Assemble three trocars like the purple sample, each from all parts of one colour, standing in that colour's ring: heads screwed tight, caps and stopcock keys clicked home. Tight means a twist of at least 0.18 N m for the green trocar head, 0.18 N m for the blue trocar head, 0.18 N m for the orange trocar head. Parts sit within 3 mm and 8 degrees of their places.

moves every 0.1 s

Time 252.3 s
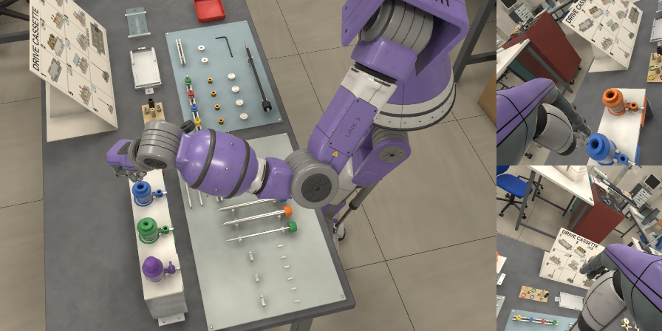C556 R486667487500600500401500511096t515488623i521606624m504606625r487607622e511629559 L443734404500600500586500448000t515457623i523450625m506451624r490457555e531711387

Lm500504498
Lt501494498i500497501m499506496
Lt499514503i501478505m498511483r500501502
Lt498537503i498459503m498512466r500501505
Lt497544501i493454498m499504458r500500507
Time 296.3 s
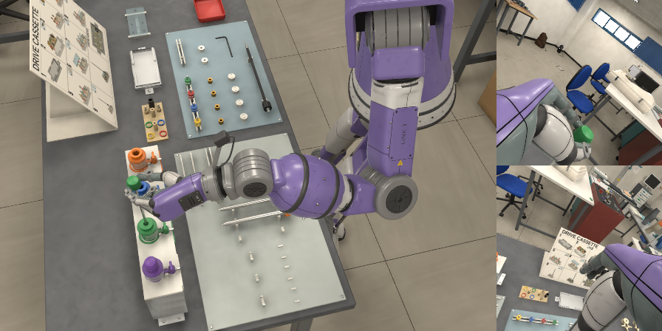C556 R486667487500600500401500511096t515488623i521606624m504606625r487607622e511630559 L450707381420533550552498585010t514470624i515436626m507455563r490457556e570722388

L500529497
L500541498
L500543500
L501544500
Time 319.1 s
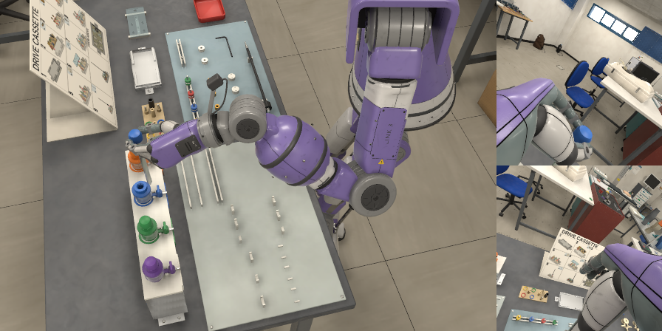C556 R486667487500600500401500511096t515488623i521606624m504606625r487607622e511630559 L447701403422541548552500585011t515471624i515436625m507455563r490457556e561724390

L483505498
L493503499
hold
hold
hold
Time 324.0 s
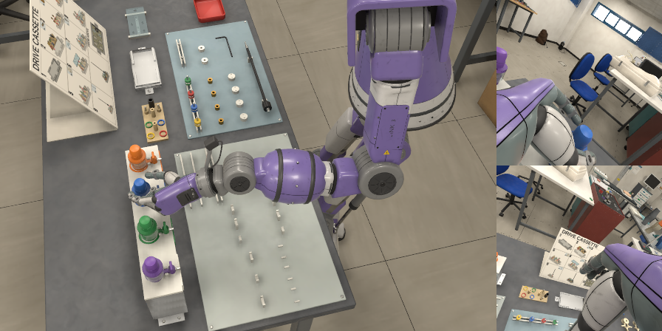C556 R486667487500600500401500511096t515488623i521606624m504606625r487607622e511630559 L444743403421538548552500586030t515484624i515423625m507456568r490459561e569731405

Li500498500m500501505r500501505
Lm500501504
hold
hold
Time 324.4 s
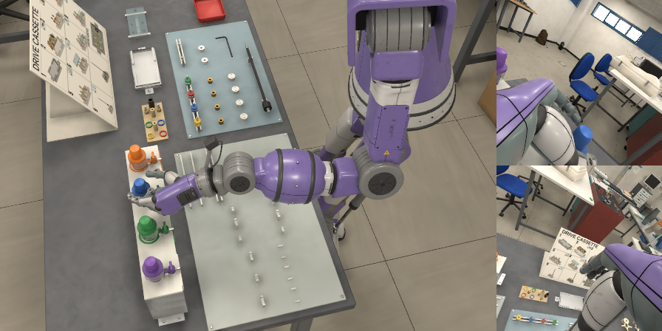C556 R486667487500600500401500511096t515488623i521606624m504606625r487607622e511630559 L444743403421538548552501586032t515485624i515421625m506457574r490460566e569731405

L502494499
L507484497
L517475494
L531471493
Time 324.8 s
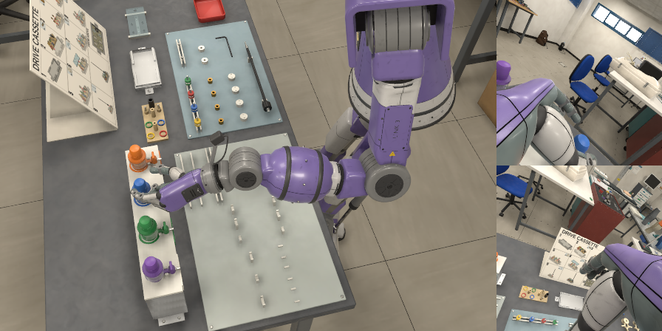C556 R486667487500600500401500511096t515488623i521606624m504606625r487607622e511630559 L448736402421538548552500586032t515486624i515421625m506457574r490460566e572730403

L542471494e539488484
L548474495
L549478496
L550479496
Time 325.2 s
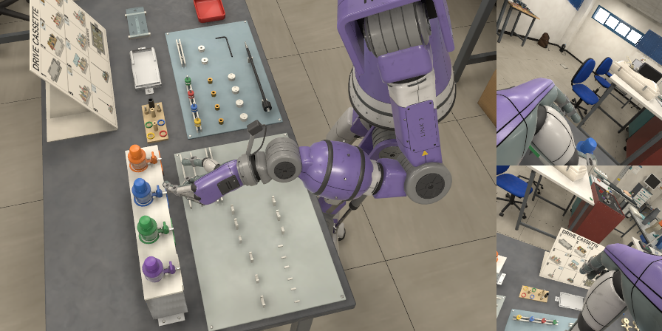C556 R486667487500600500401500511096t515488623i521606624m504606625r487607622e511630559 L468725400421538547552501586032t515486624i515421625m506457574r490460566e590724398

L543482496
L533486497
L520491498
L509496499
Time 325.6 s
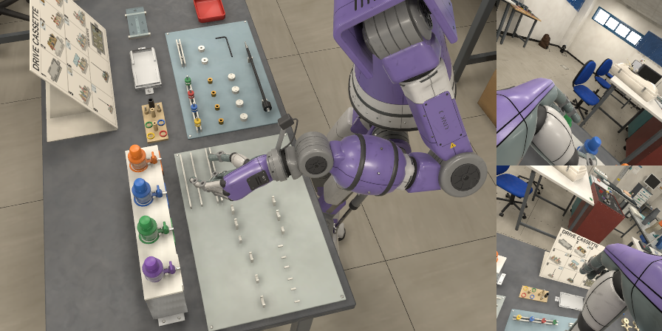C556 R486667487500600500401500511096t515488623i521606624m504606625r487607622e511630559 L480720399421538548552501586032t515486624i515421625m506457574r490460566e604717398

L502499500
hold
hold
hold
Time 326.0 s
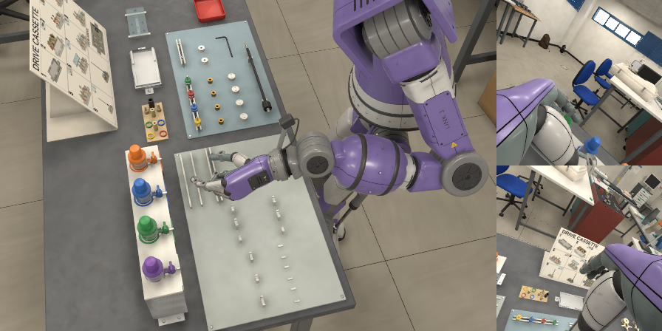C556 R486667487500600500401500511096t515488623i521606624m504606625r487607622e511630559 L480720399421538548552500586032t515486624i515421625m506457574r490460566e605717398

hold
hold
hold
hold
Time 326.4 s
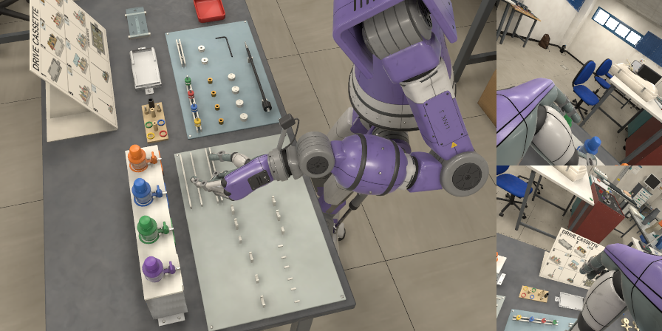C556 R486667487500600500401500511096t515488623i521606624m504606625r487607622e511630559 L480720399421538548552500586032t515486624i515421625m506457574r490460566e605717398

done
